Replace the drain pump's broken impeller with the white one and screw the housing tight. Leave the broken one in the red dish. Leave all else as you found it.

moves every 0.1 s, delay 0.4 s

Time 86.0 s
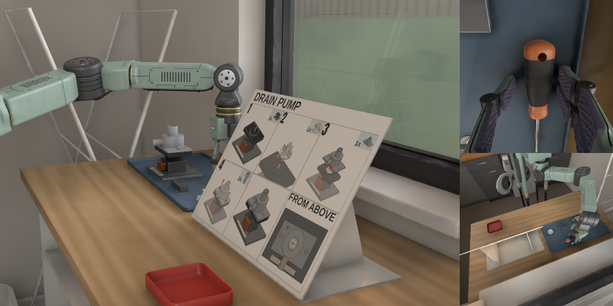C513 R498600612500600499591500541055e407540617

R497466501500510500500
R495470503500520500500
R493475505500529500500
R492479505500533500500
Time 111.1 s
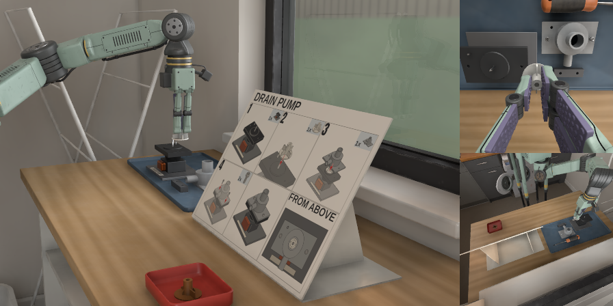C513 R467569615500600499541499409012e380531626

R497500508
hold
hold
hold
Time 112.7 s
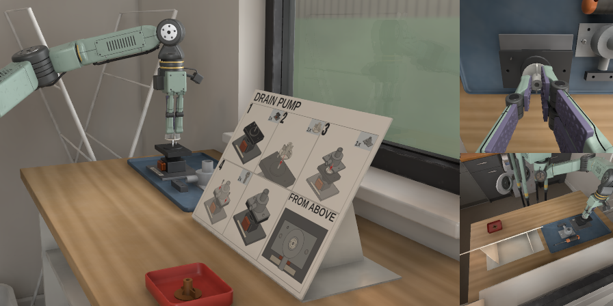C513 R460573632500600499542499409012e373533629

R500506500
R500504500
hold
hold
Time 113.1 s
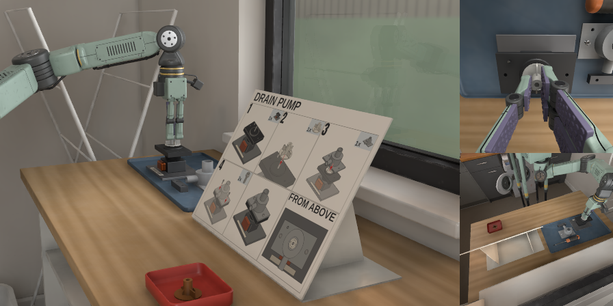C513 R460577632500600499542499409012e372535629

R500501500500500500524
hold
hold
hold
hold
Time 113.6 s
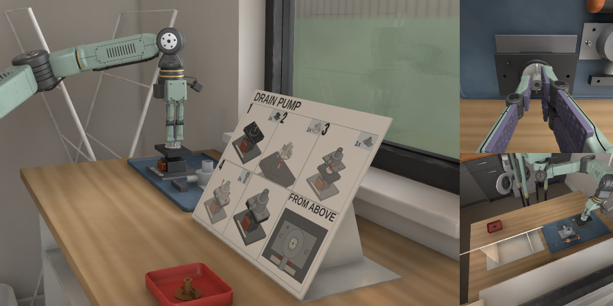C513 R460578632500600499542499409012e372536630

R500500500
R501494499500500500514
R502484497
R510480487
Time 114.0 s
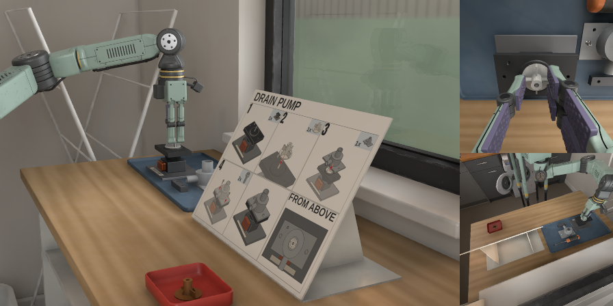C513 R460579632500600499542499409032e372536630

R523487472
R532497462501500500500
R536501457
R534505459
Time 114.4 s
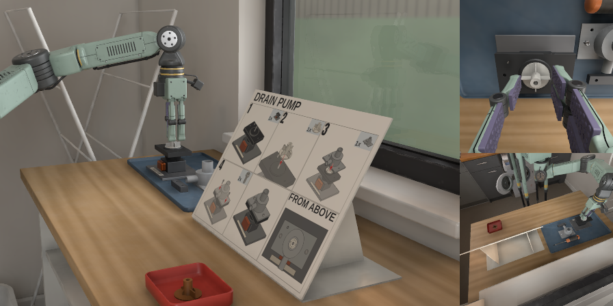C513 R461576632500600499542499409043e373535629

R531511462
R525515471
R517514479
R509509488
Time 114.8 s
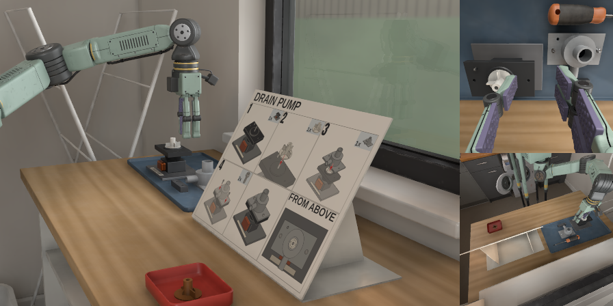C513 R471573620500600500542500409050e385532625

R504504496
hold
R500500500
hold
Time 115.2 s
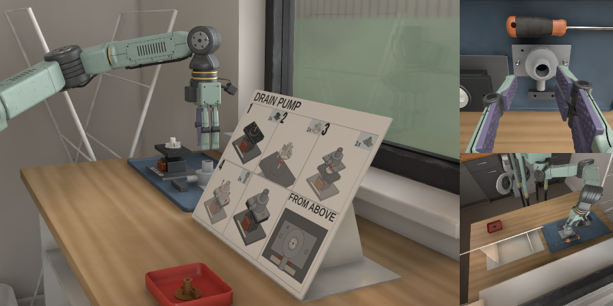C513 R483578605500600500542500409050e396533621

R500503500
R500508501
R500514501
R500519500
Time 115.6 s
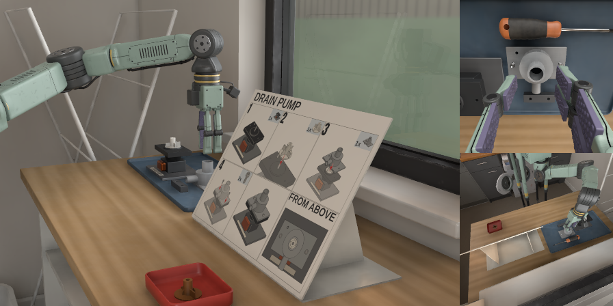C513 R485579604500600500542500409050e397534621

R500521500
R500518500
R500511500
R500507500
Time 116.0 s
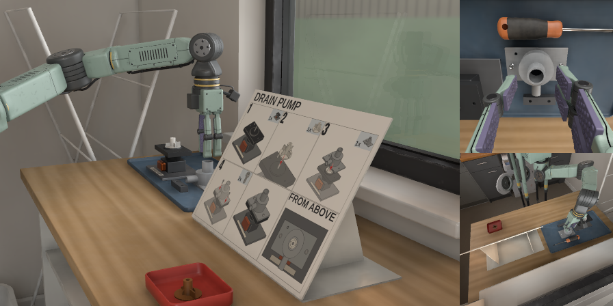C513 R485581604500600500542500409050e397535621

R500504500
hold
hold
R500500500500500500460
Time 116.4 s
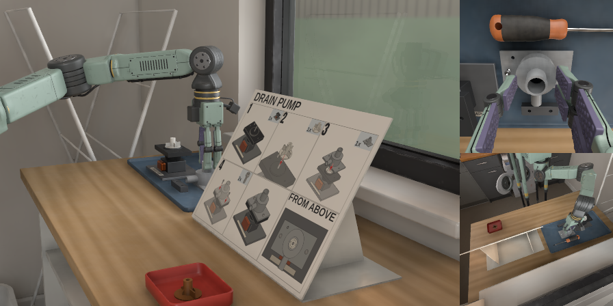C513 R485589604500600500542500409050e396538622

R500500500500500500460
R500500500500500500460
R500500500500500500460
R500500500500500500464
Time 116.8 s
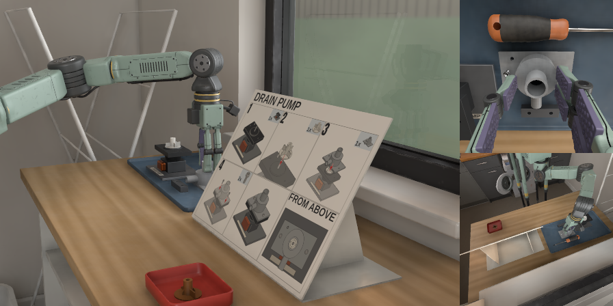C513 R485590604500600500542500409050e396539623

hold
hold
hold
hold
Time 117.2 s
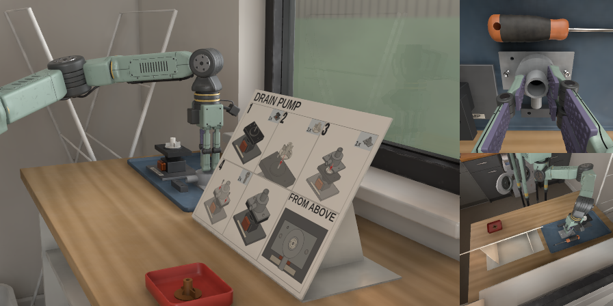C513 R485590604500600500542500409027e396539623

hold
R500498500
R500495500
R500486500e503497498
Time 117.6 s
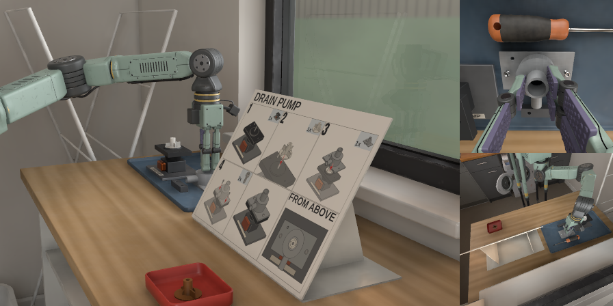C513 R485590604500600500542500409026e396539623

R500474500
R499461501
R496450504
R490451510
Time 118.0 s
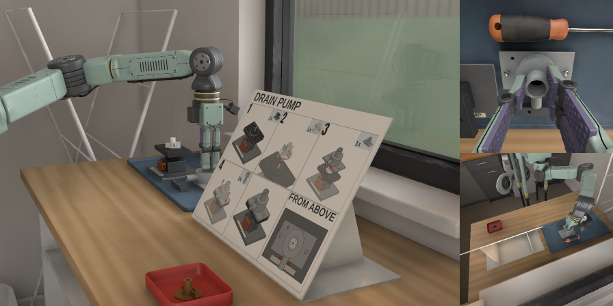C513 R485589604500600500542500409026e396538623

R483461519
R475475530
R468488539
R465498542500500501500
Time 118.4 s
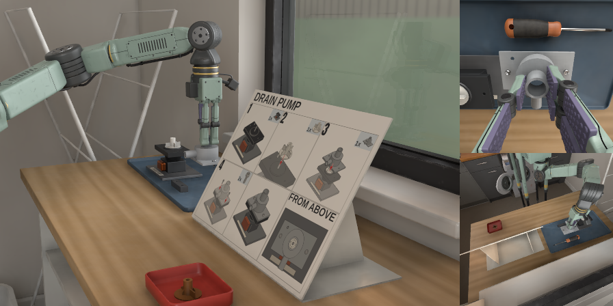C513 R483571605501600500542500409026e397532620

R465501542
R470500536
R479500525
R488500514
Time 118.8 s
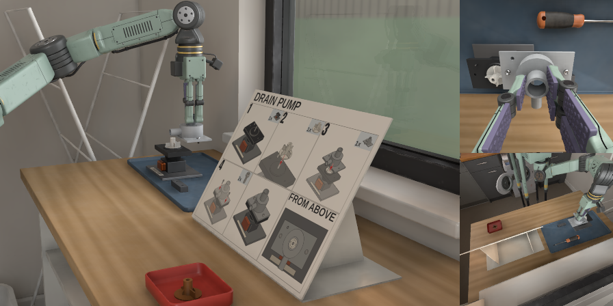C513 R472562619501600500542500409026e387527623

hold
hold
hold
R500505500
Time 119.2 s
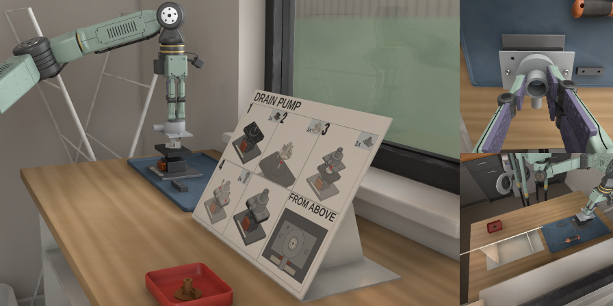C513 R461562631500600500542500409026e375528626

R500510501
R500514501
R500515501
R500513500
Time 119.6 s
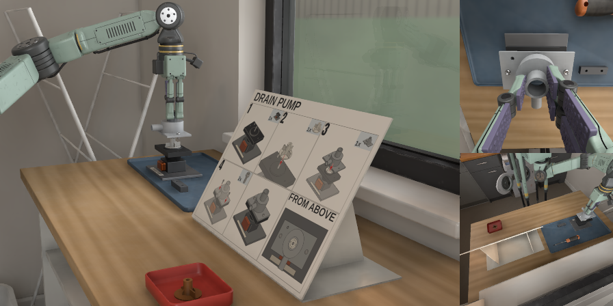C513 R460563632500600500542500409026e374528627

R500508500
R500504500500501500500
hold
hold
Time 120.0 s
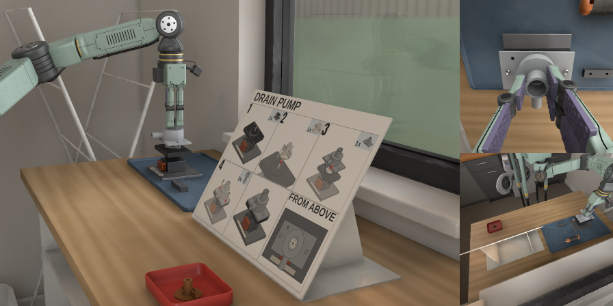C513 R460568633500600500542500409026e373531628

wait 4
R501500499
hold
hold
hold
R499500501
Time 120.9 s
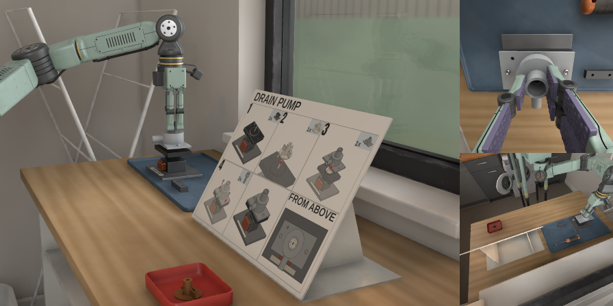C513 R460570633500600500541500409026e373532628

hold
hold
hold
R500501500
R500502500
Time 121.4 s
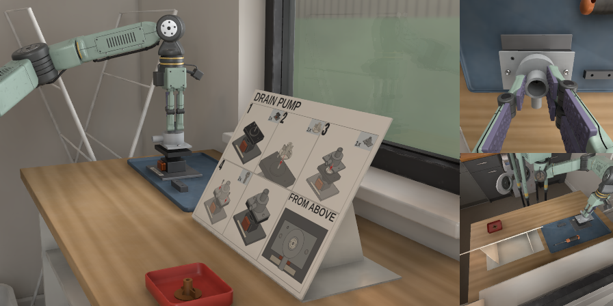C513 R460570633500600500541500409026e373532628

R500504500
R500505500
R500505500
R500503500
hold
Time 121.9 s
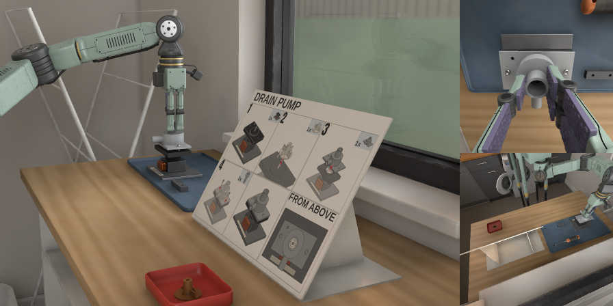C513 R460571633500600500541500409026e373532628

hold
R500501500500500500524
hold
hold
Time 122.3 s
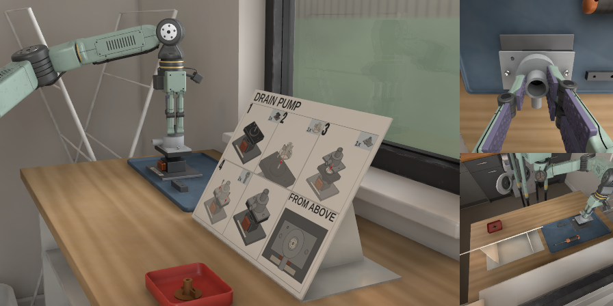C513 R460572633500600500541500409026e373533628

hold
hold
hold
R500494500500500500505
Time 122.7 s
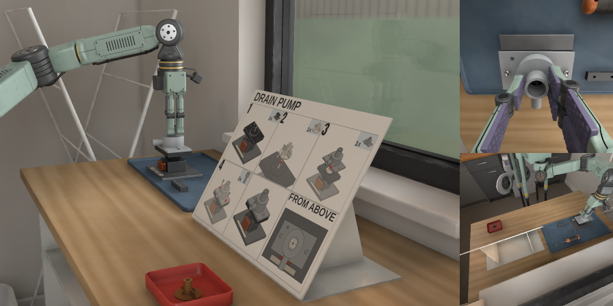C513 R460573633500600500541500409034e372533629

R500484500
R504479498500495500500
R510482494500485500500
R516489491500475500500
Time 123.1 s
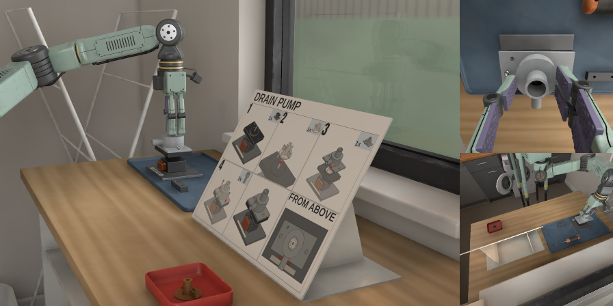C513 R460573633500600500541500409050e372533629

R521498488500468500500e520494493
R524503487500464500500e522497493
R524505486500463500500e522496492
R524504486501462500500e521495491
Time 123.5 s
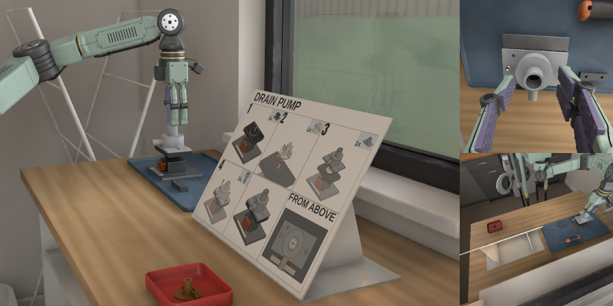C513 R461566632500600500546500411055e375529627

R524504486501462500500
R524504487500462499500
R524504487500463499500
R523505487500465499500
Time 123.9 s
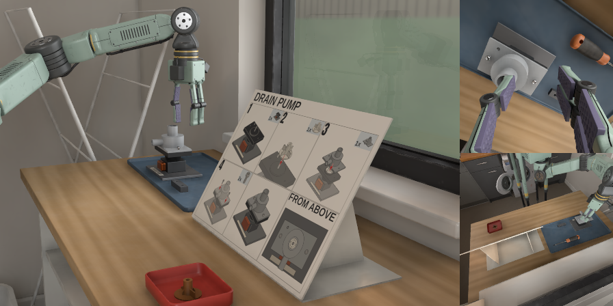C513 R470566627500600500581500442055e384527624

R523509486500467500500
R522516487500474500500
R521524489500482499500
R518531490500490499500
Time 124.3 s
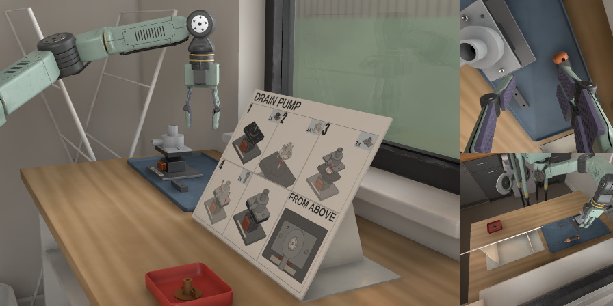C513 R482568621500600500600500500055e393525619

R516536491
R513532492500499500500
R510524495
R505512497
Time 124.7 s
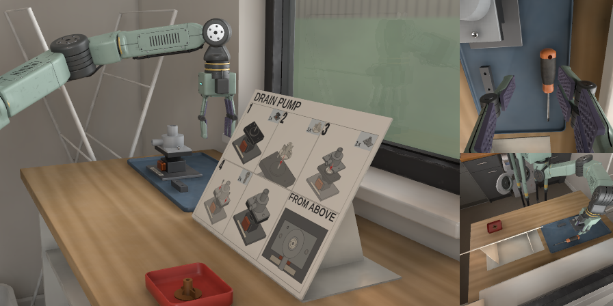C513 R490573616499600500593501536055e402527616

R502505499
hold
hold
hold
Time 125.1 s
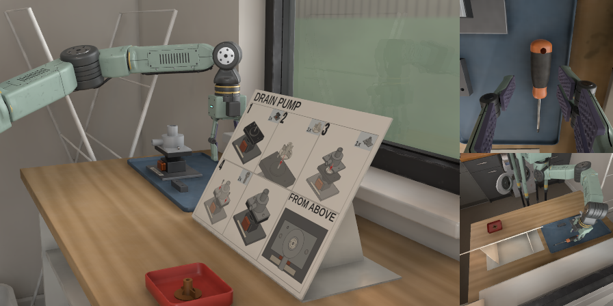C513 R497587613499600500591501542055e407533615

R500503500
R500508501
R500516502
R500521503
R500520502
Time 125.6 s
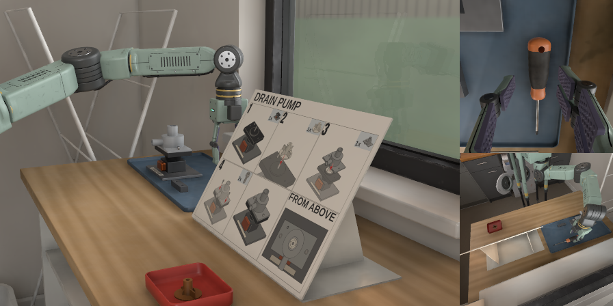C513 R497588612500600500591500542055e407534615

R501516501
R501511500
R500507500500500499460
R500503501501500499460
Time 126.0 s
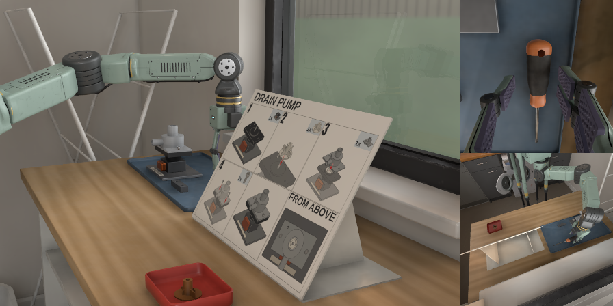C513 R497593613500600500591500542055e407536616

R500501501501500500460
R500500499500500500460
R500500499500500500460
R500499500500500500464
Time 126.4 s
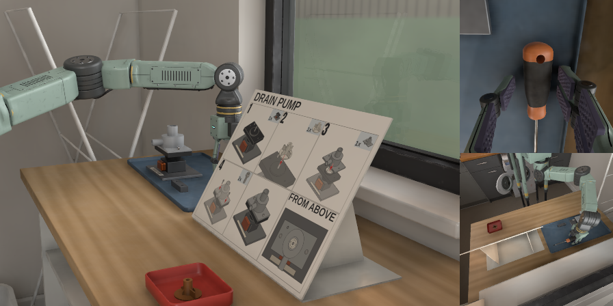C513 R498599613500600500591500542055e407539617

hold
hold
hold
hold
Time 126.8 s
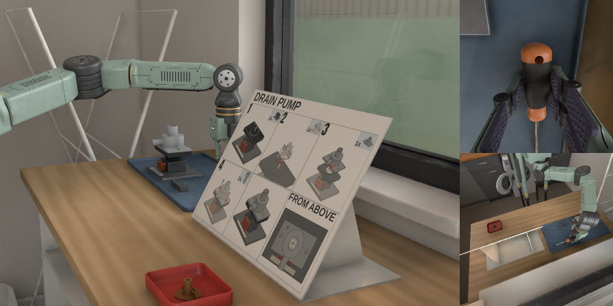C513 R498600613500600500591499542033e407539617

R500499501
R499493503502502501500
R497487505505505502500
R497482507507509503500
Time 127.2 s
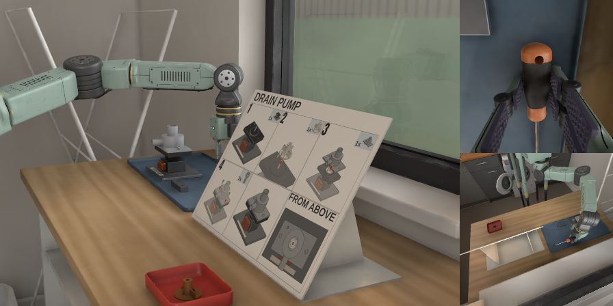C513 R498600613500600501591500542032e407539617

R498480509508513503500
R500477510510517503500
R501477508511519502500
R502477504512523501500
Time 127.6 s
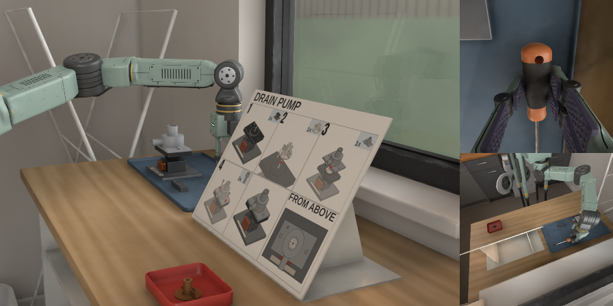C513 R497597614499600504592499539032e408537616

R502478501513525501500
R503480495513527500500e490491502
R503482489513528498500e487498507
R500486483512529497500e483503512
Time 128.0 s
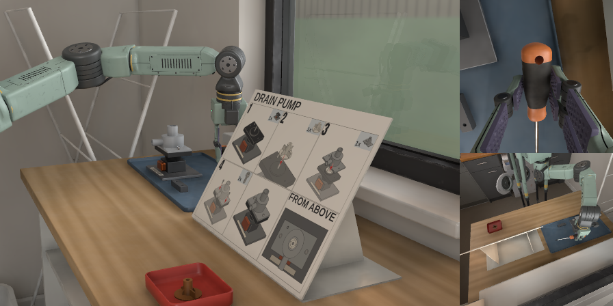C513 R497589618497599516598500520032e408530613

R498487477512530495500e481504514
R496490472511530494500e478509517
R493493469510530494500e478513517
R490496468508528494500e476510516
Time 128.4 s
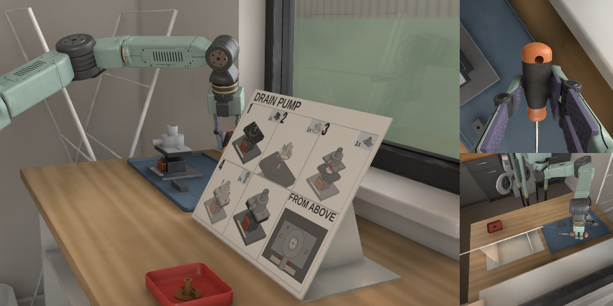C513 R498579616509593536597500477032e404526614

R489498467507526493500
R488500469505523493500
R487502471504521494500
R489504477502517496500
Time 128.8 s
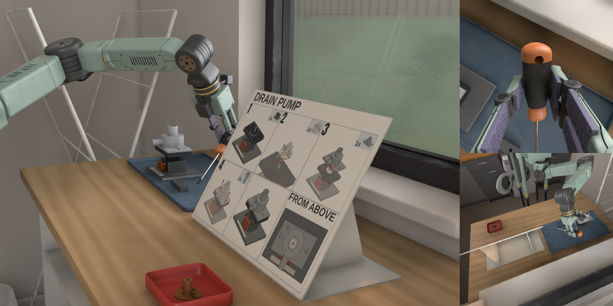C513 R496575605533585542578500438032e395529620

R491504483501513497500
R494504491500507498500
hold
hold
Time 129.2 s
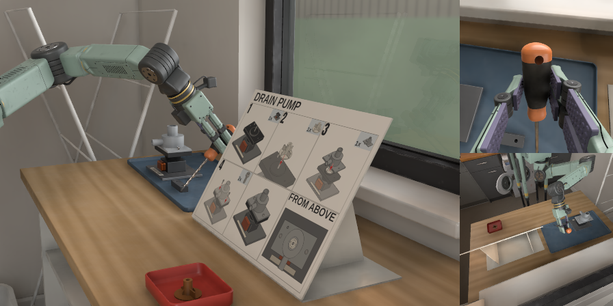C513 R491575592555576534552500415032e385531625

hold
hold
R497499498
R494499497
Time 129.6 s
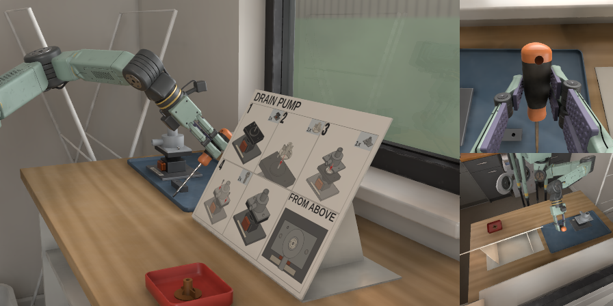C513 R489576587561574528542500409032e381534627

R493497497499500503500
R493494497498500506500
R492492496497500509500
R490490495496500510500
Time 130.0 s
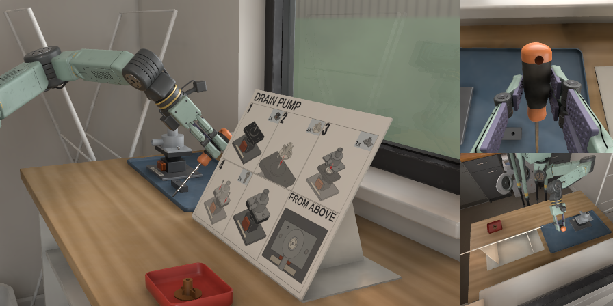C513 R488576587561574528542500409032e381534627

R489490495495500511500
R488490495494500512500
R486489494494499513500
R485490493494499513500
